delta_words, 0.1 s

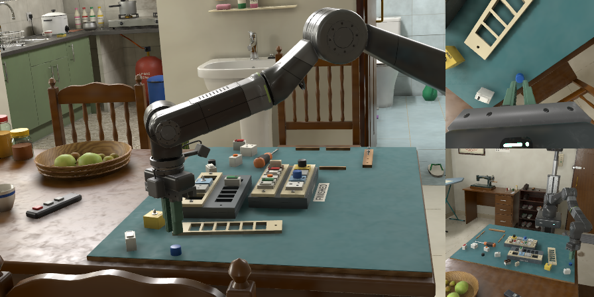R -135 500 1246, 0 100 0, 68 0 -73, 13. Base. Camera 573, -2 26 96, 100 7 0

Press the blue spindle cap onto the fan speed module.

R right 0 tipaway 0 open 25 B500500500
